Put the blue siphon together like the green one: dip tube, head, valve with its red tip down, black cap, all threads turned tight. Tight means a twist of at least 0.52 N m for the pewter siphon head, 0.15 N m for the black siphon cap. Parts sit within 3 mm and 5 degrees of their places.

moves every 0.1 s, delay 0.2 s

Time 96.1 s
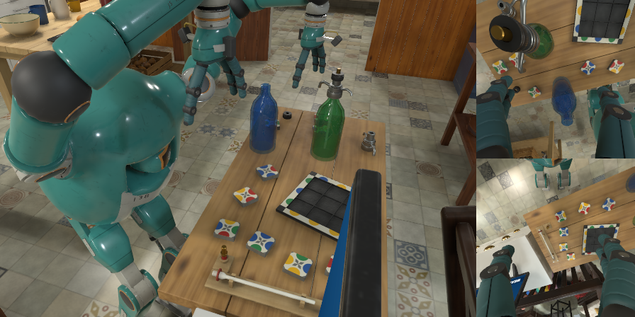C537 R489581401500600499561501579126t500425646i512574647m488574647e439551355 L554605498501600500440500420126t500575645i512426647m488426647e500566547

hold
R500497500e504503499 L500497500
R499491501e511505498 L499491500e500494502
R499484501e514501498 L499484501e501488503
R499478501499500499500e508490501 L500478501499500499500e502484503
R499473501e500481505 L500473500e503483503
R499474501e497478505 L499473500e504482502
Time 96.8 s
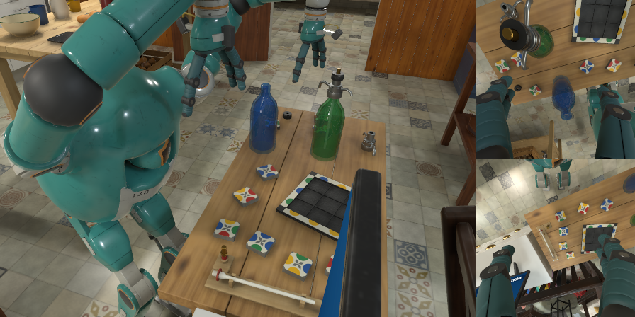C537 R489575401500600499561500579126t500425646i512574647m488574647e443552354 L554600499501600499439500420126t500575645i512426647m488426647e500563547

R499476500e496477504 L499476500e503482503
R499479500e496478503 L500479500e503482503
R499479500e496479503 L500479501500500499500e504483504
R500479500e495478504 L500479501e504484504
R500479500e495479505 L500479500e506485503
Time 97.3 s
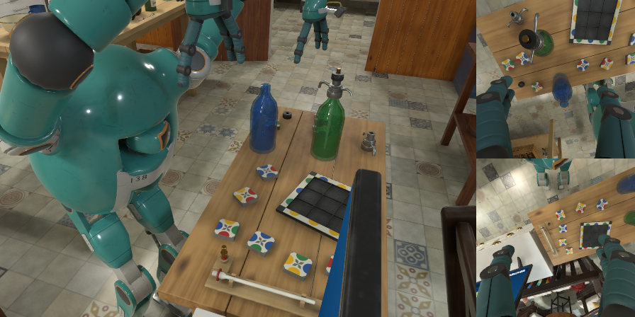C537 R488561401501600498561501579126t500425646i512574647m488574647e441540357 L554586499502600499440500420126t500575645i512426647m488426647e502553549

R501482500e496482504 L500482499e510489503
R502486499e495483504 L501485499501500501500e513494503
R503493498e494486502 L502492499e517502502
R504501497501500501500 L503501498501500501500e514508501
hold
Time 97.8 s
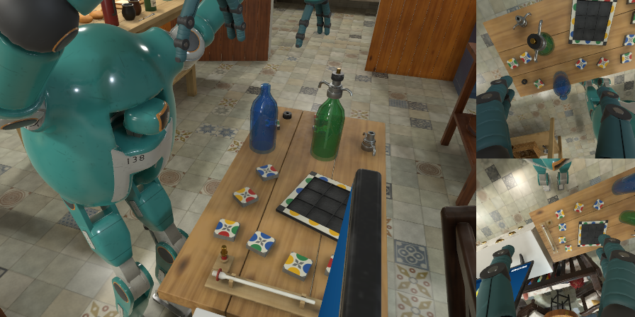C537 R488551401501600498561501579126t500425646i512574647m488574647e439529359 L554576499502600499440500420126t500575645i512426647m488426647e506546551

R501502499
hold
hold
R500503499t500504500i500496500m500496500 Lt500496500i500504500m500504500
R503510495501500500500t500512500i500488500m500488500e495502493 Lt500488500i500512500m500512500
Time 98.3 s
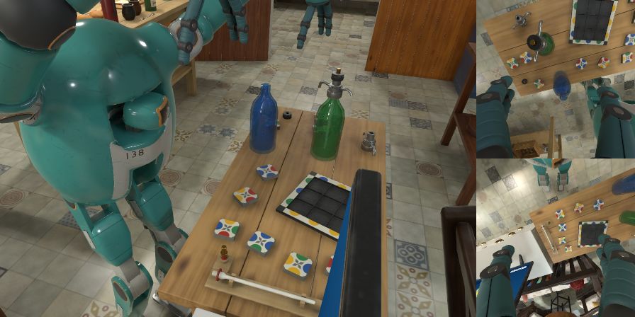C537 R489552401500600499561501579126t500425646i512574647m488574647e438528359 L554576498501600500440500420126t500575645i512426647m488426647e510549551

R505519490502499499500e490501488 Lt500488500i500512500m500512500
R506526487503498498500t500510499i500490499m500490499e488503484 Lt500490500i500511500m500511500
R506530485503498498500t500507499i500490499m500490499e491510481 Lt500493500i500511500m500511500
R507532484503498499500t500506500i500489500m500489500e494516480 Lt500494500i500511500m500511500
R507533484503498499500t500506500i500488500m500488500 Lt500495500i500510500m500510500
